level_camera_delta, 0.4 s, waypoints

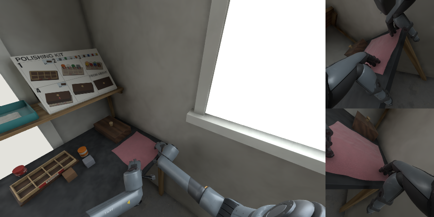R -23 717 551, -4 99 16, -39 -17 90, 96, tips 17 -13 122, 29 105 124, 6 108 125, -18 107 121. L -148 714 414, -7 99 11, 23 12 -97, 96, tips 16 13 122, 29 -106 123, 6 -108 124, -18 -107 121. Base. Head -25 32. Camera 722, 0 53 85, 100 0 0

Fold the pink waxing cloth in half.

R501506491498500499500t500500500i500502499m500499500r500500500 L501506491498500499496t500500500i500500500m500503502r500500500 B500500500
